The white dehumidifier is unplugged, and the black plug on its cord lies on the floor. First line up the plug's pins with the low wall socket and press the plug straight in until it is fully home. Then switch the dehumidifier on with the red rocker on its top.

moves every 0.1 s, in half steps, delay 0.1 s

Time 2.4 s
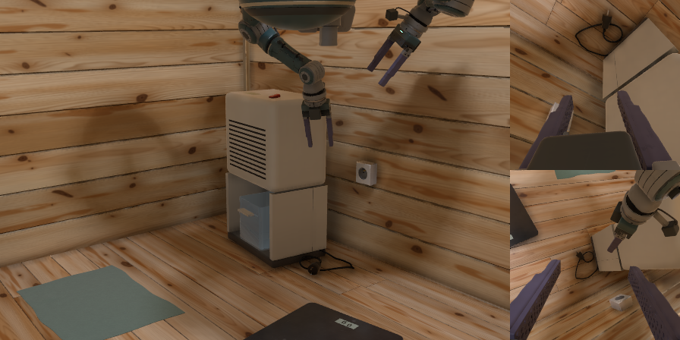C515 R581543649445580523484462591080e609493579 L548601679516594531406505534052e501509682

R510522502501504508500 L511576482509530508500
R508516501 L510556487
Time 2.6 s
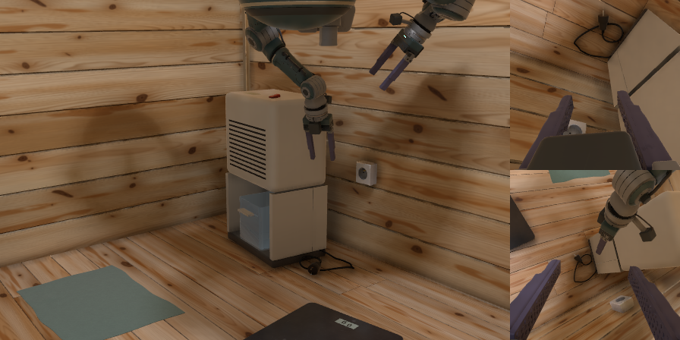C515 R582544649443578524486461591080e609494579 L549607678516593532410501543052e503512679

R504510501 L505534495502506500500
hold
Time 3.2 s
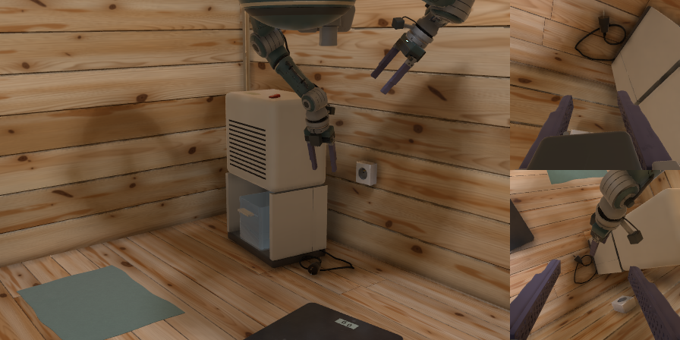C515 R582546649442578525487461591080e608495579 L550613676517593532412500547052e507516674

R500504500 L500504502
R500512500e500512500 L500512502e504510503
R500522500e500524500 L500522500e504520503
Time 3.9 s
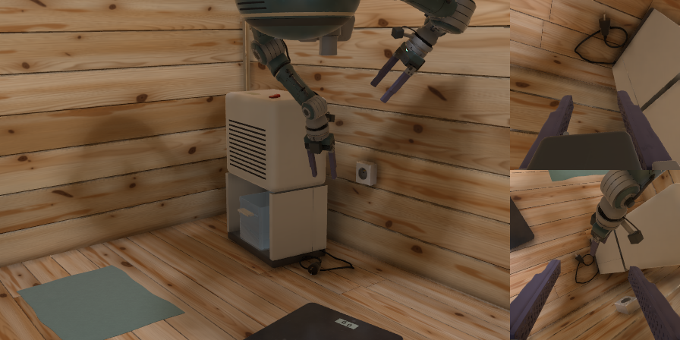C515 R582555649442578525487461591080e608503579 L550622677517593532412500547052e507524674

R500556500e498552500 L500556498e501552494
R500556500e498550500 L500554500e501550496
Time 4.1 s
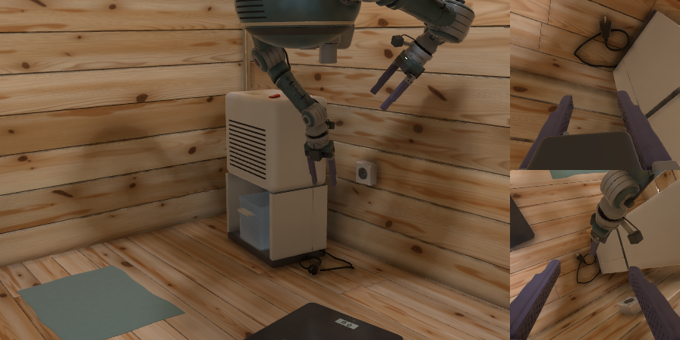C515 R582560649442578525487461591080e608508579 L550627676517593532412500547052e508529673

R500550500e500548500 L500550500e500548498
R500548500e500548500 L500548502e500548500
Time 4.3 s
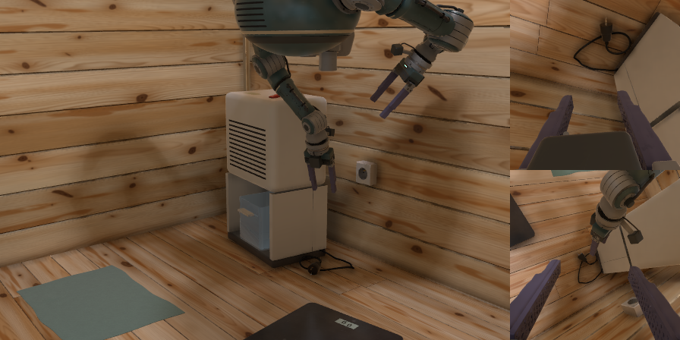C515 R582565649442578525487461591080e608513580 L550632676517593532412500547052e508534673

R500546500e500548498 L500546500e500546500
R500546500e500546498 L500544500e500546502
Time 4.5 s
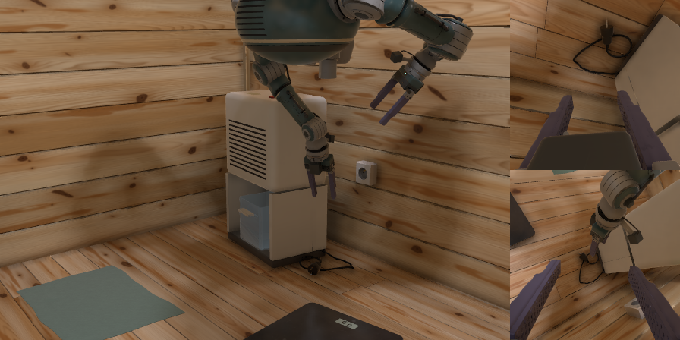C515 R582570649442578525487461591080e608517579 L550637677517593532412500547052e508538673

R500548500e500548500 L500546500e500548500
R500544500e500546500 L500546500e500546502
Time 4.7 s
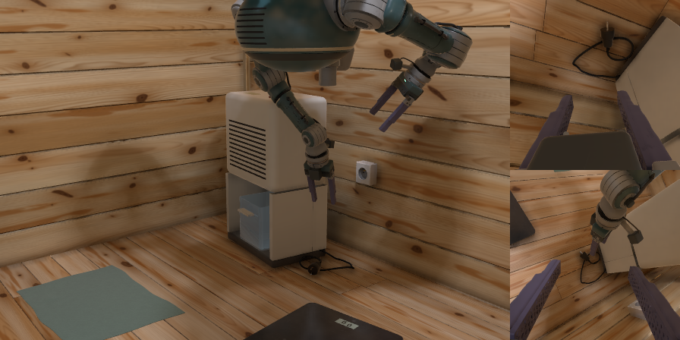C515 R582574649442578525487461591080e608522579 L550641676517593532412500547052e508543673

R500548500e500548500 L500548500e500548500
R500546500e500546498 L500546500e500546502
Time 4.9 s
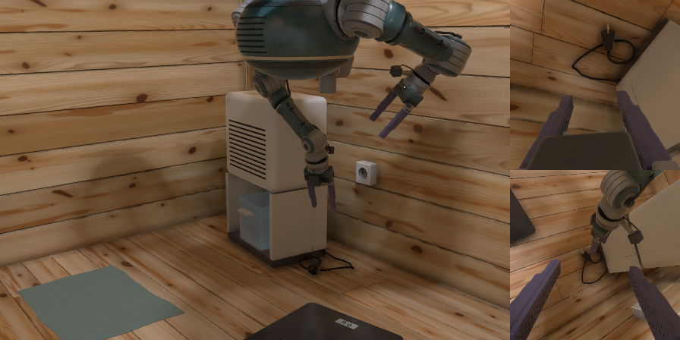C515 R582579649442578525487461591080e608526579 L550646676517593532412500547052e508547673

R500550500e500548500 L500548500e500548500
R500546500e500548498 L500548500e500548500
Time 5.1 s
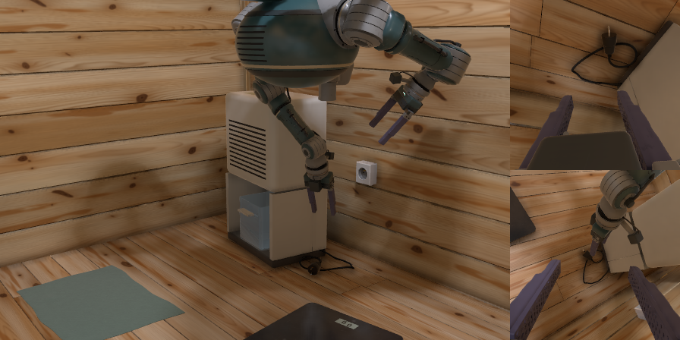C515 R582583649442578525487461591080e608531579 L550650677517593532412500547052e508552673

R500548500e500548500 L500548500e500548500
R500546500e500546498 L500546500e500546502
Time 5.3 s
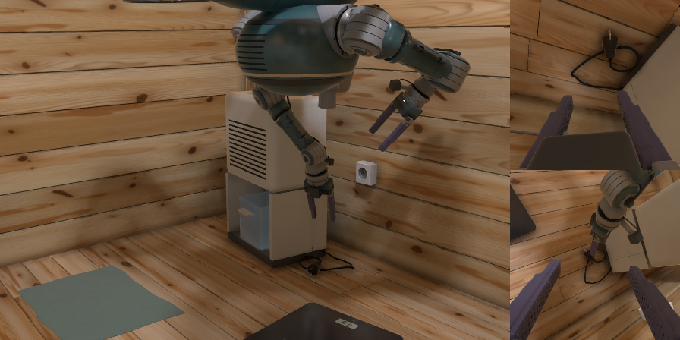C515 R582588649442578525487461591080e608536579 L550655676517593532412500547052e508557673

R500548500e500548500 L500548500e500548500
R500548500e500548500 L500548500e500548500
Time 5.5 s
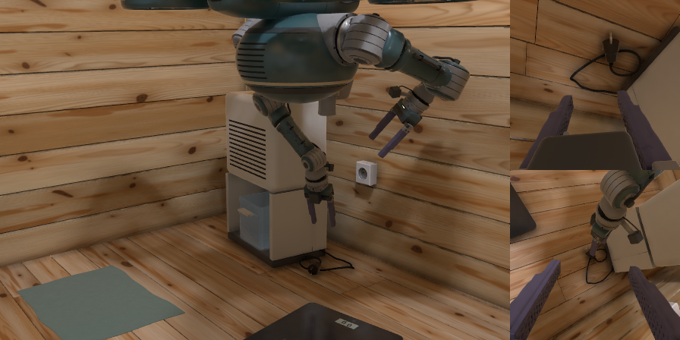C515 R582592649442578525487461591080e608540579 L550659677517593532412500547052e508561673

R500548500e500548500 L500548500e500548498
R500544500e500546500 L500544500e498544502
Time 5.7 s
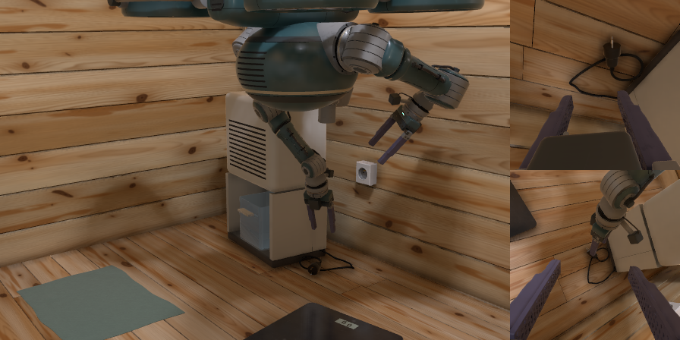C515 R582597649442578525487461591080e608545579 L550664676517593532412500547052e508566673

R500548500e500548500 L500548500e500548500
R500548500e500548500 L500548500e500548500
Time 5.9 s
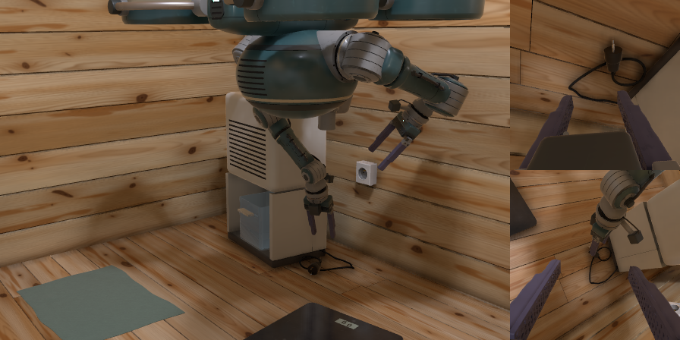C515 R582601649442578525487461591080e608549579 L550668676517593532412500547052e508570673

R500546500e500546498 L500546500e500546500
R500544500e500544498 L500544500e500544502
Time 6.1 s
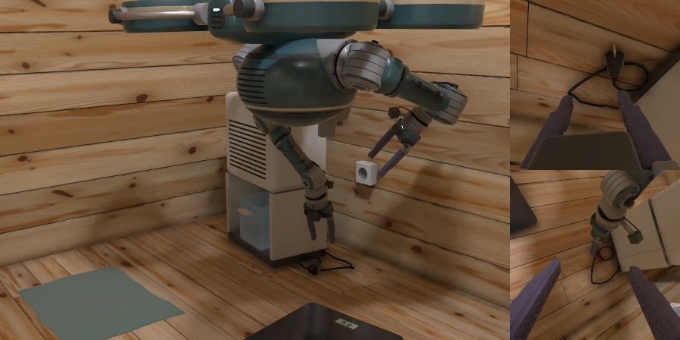C515 R582606649442578525487461591080e608554579 L550673676517593532412500547052e508575673

R500544500e500544498 L500544500e500546502
R500548500e500548500 L500546500e500548500
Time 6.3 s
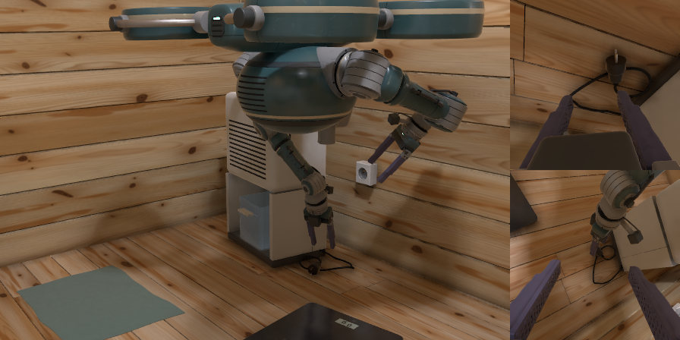C515 R582610649442578525487461591080e608558579 L550677676517593532412500547052e508579673

R500546500e500548500 L500546500e498548500
R500540500e502544498 L500540500e497544504
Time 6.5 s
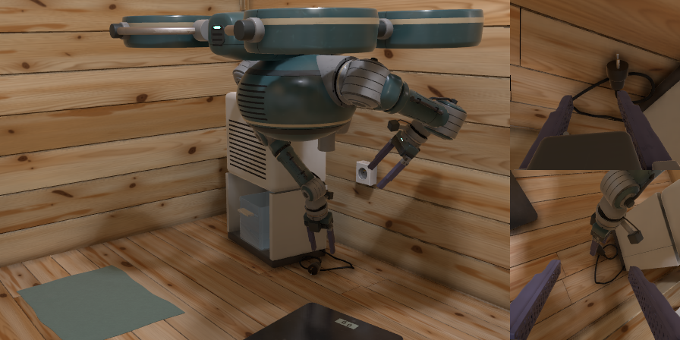C515 R582615649442578525487461591080e608563579 L550682676517593532412500547052e508584673

R500530500e504538499 L500532500e497538508
R500522500e502528498 L500522502e497526508
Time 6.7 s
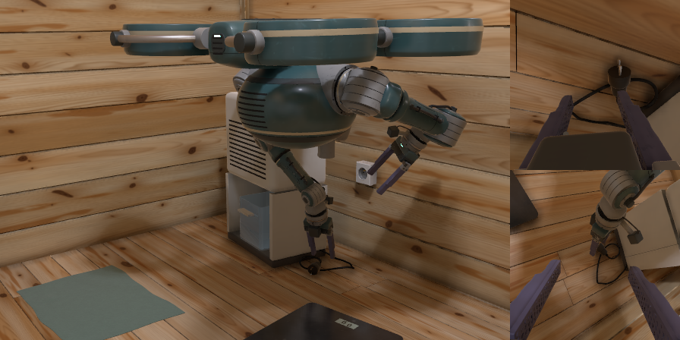C515 R582618649442578525486461591080e608566579 L550685676517593532412500547052e507587674

R500512502 L500512500
hold
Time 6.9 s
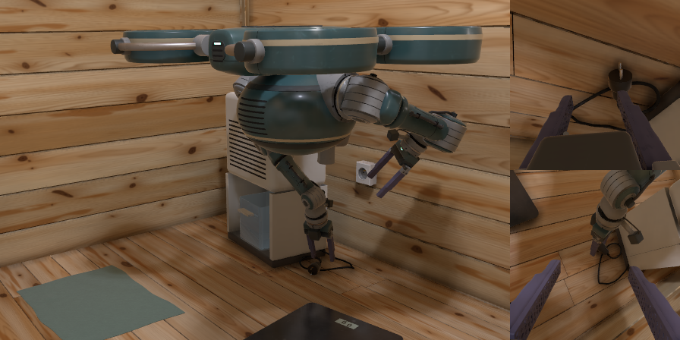C515 R582619649442578524487461591080e608568579 L550686677517593532412500547052e507589675

hold
hold
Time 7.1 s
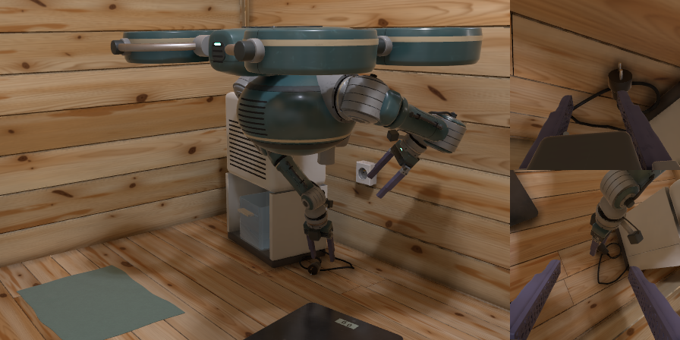C515 R582619649442578525487461591080e608568579 L550686677517593532412500547052e507589675

L500504502
L491514509
L481528517498500502500
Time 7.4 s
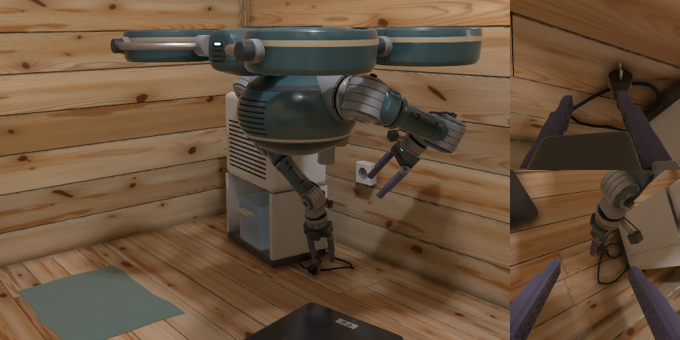C515 R582619649442578525487461591080e608568579 L550687677517593532412500547052e507589674

L472540526
L469546531497500504500
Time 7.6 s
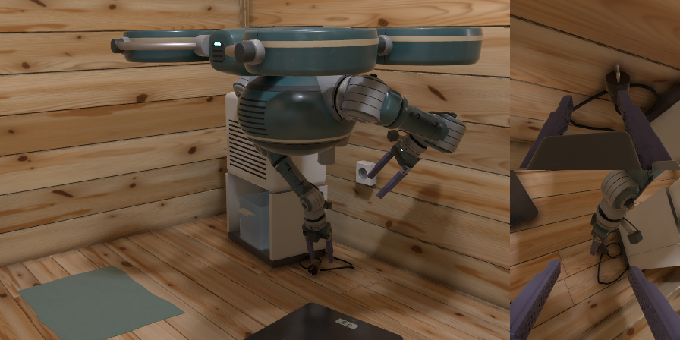C515 R582619649442578525487461591080e608568579 L548689678517593532412500547052e507590674

L473546530
L484544524
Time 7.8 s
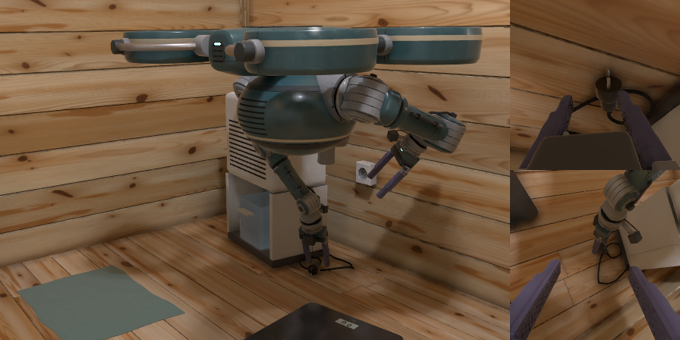C515 R582619649442578525487461591080e608568579 L545694682515594531412499547052e507592671

L495536515
L500526510
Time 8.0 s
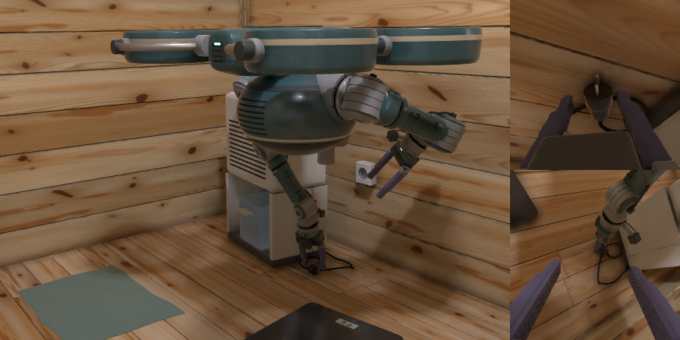C515 R582619649442578525487461591080e608568579 L543698684515594531412499547052e508594668

L501516506
L499510504
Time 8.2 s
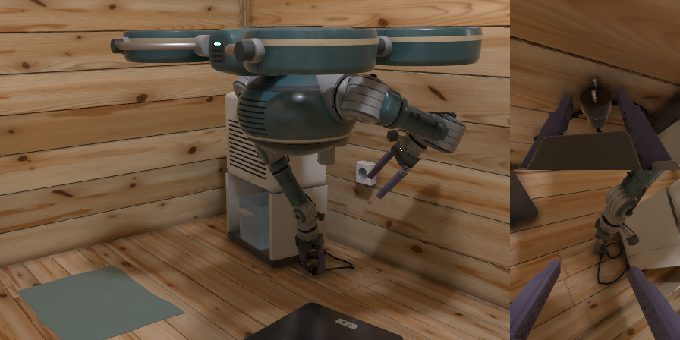C515 R582619649442578524487461591080e608568579 L544701685515594531412499547052e509595666

hold
hold
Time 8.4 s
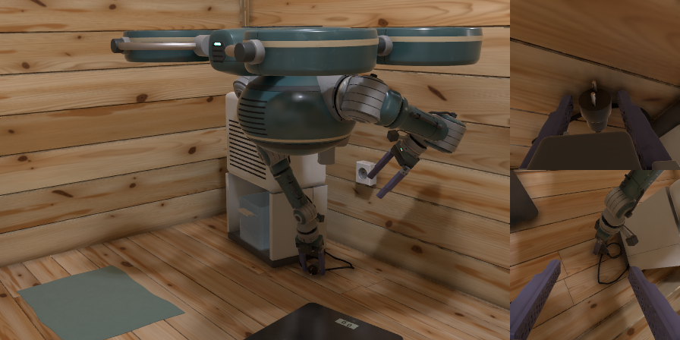C515 R582619649442578525487461591080e608568579 L544701685515594531412499547052e510595665

hold
L502498498500500500460
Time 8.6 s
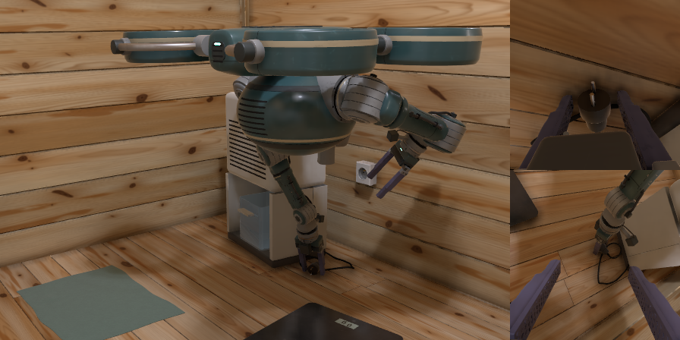C515 R582619649442578525487461591080e608568579 L543701685515594531412499547052e510595665

L502496498500500500460
L502496500500500498460
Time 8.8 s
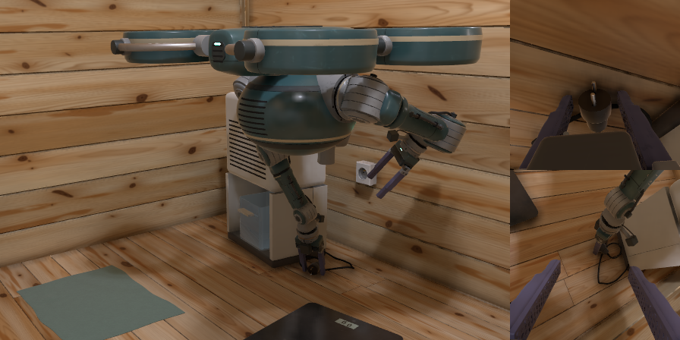C515 R582619649442578525487461591080e608568579 L544701685515594531412499547051e510595666

hold
L500500502500500500460
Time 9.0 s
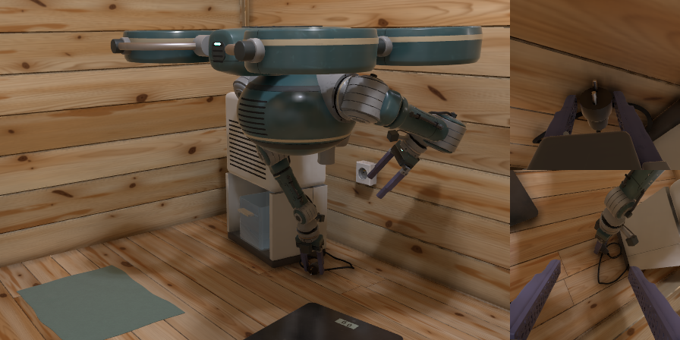C515 R582619649442578525487461591080e608568579 L544701685516594531412500547035e509595666

L500502500500500500465
hold
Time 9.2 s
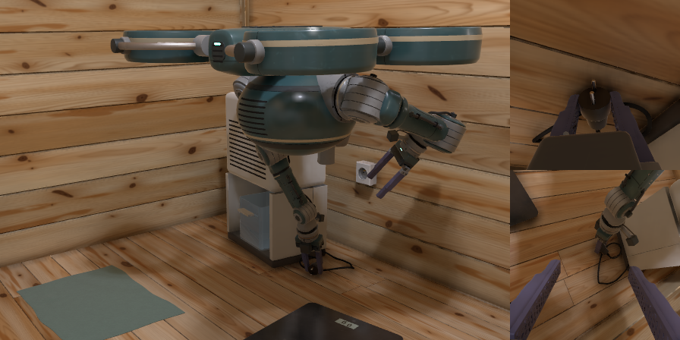C515 R582619649442578525487461591080e608568579 L544701685516594531412499547034e510595666

L500502500500500500500
hold
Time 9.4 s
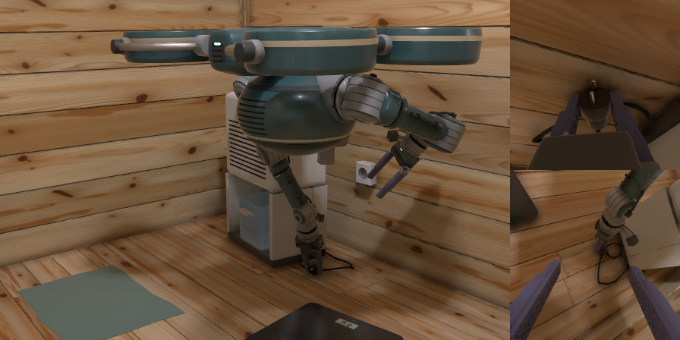C515 R582619649442578525487461591080e608568579 L544701685516594531412500547034e509595666

hold
hold
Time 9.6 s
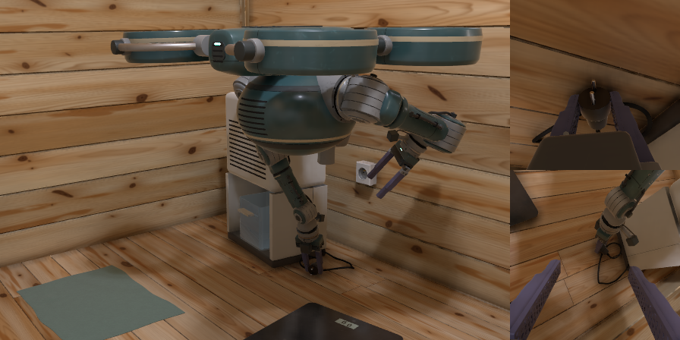C515 R582619649442578525487461591080e608568579 L544701685516594531412499547034e510595666

R500504500500500500476 L500492498
R500506500500502502500 L501480496
R498510500497506504500 L505464493500496498500
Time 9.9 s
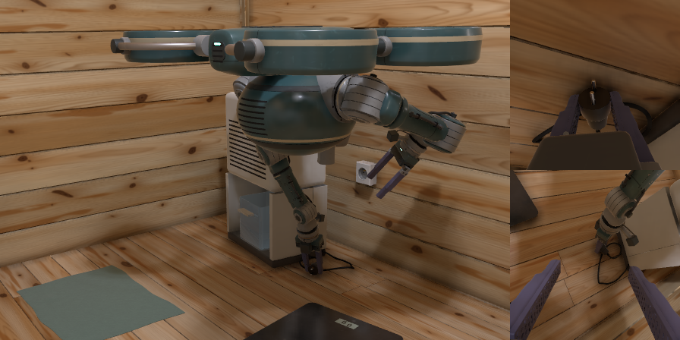C515 R582620649442578525487461591080e608568579 L544701685516594531412499547034e509595666

R498510502497510506500 L510450487501488494500
R500512502492516509500 L520432477505472485500
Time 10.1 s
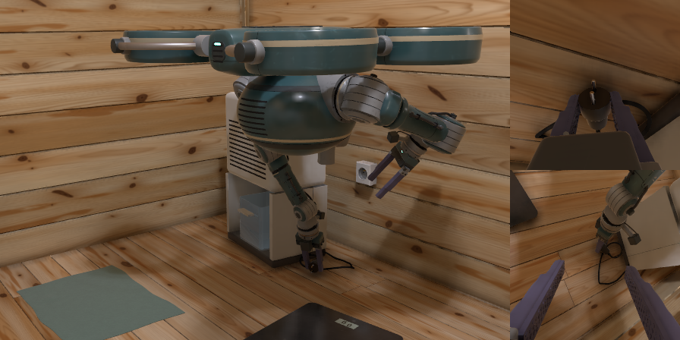C515 R582621649442577525489462592062e608569579 L544696684516594531411500545034e506592671

R504512501490524515500 L531418469508456475500
R504512499487528518500 L538412464509444467500
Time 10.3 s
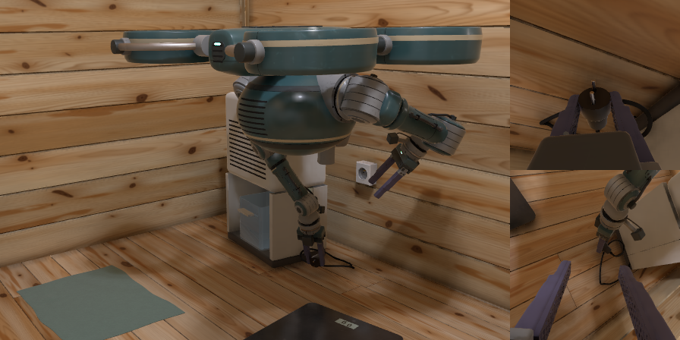C515 R582622649441576527496464593056e607570579 L546689682518592534407504536034e503590674

R507512497485530520500 L542416464508438461500
R507510497485530520500 L542424464509436457500
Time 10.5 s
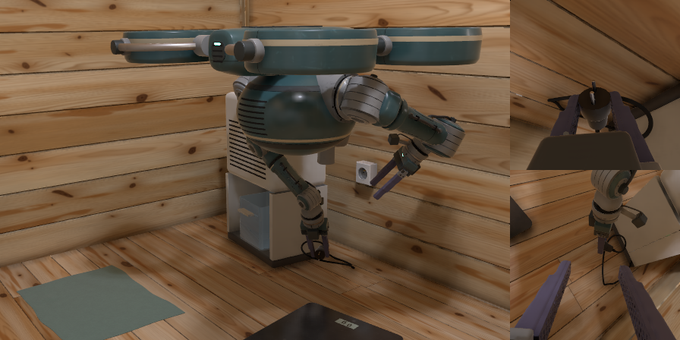C515 R583623649439573529507468595056e607571578 L550681678521589541403514519034e501591674

R507508497485530520500 L542428466508436453500
R505508497485528518500 L540434468506440450500
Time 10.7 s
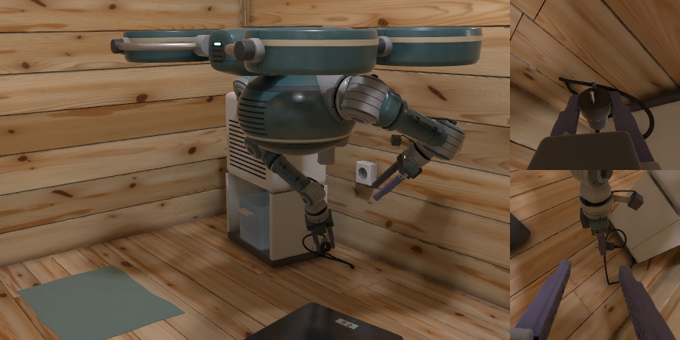C515 R583624649437571532519474595056e607573576 L554674675524585548404528499034e501593671

R504506499485526520500 L540436468506442448500e512524463
R504506499485526520500 L540438468504444448500
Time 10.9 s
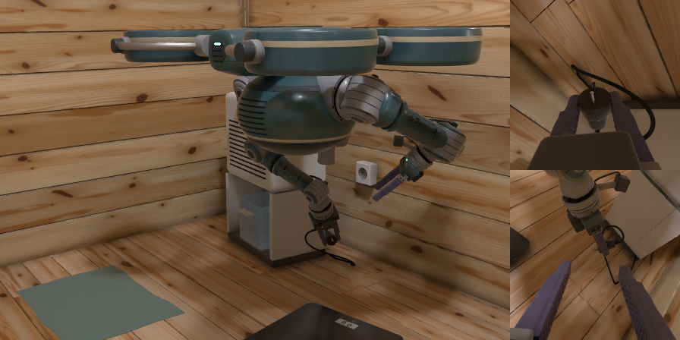C515 R584624649436569533526479594056e607573576 L557669673526581553409539485034e501594670

R506506499484526522500 L540440468503446446500
R506506499484526522500 L540442468501448443500
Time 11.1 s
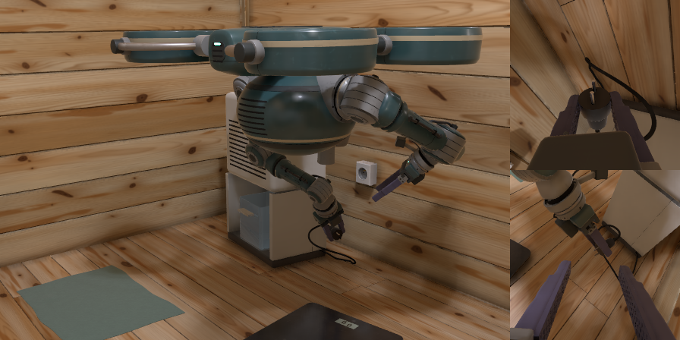C515 R584625648434566536538487592056e607574575 L562661669530574560425558466034e503597664

R504508499484526522500 L538444468501450441500
R502508498484526522500 L538444468500454439500
